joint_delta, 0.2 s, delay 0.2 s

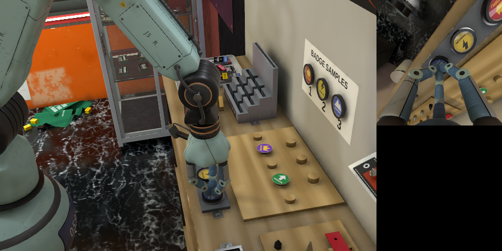R joints 11 18 120 4 32 -25, 396 -73 36, 3 1 -100, 98 20 3, 0, tips 0 -7 148, 7 4 148, -7 4 148. Torso joints 271. Base. Camera 315 -736 629, 6 84 -54, 99 -12 -9

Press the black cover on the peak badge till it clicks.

R496527487489499513501t500505498i495498496m506496497 B500500500
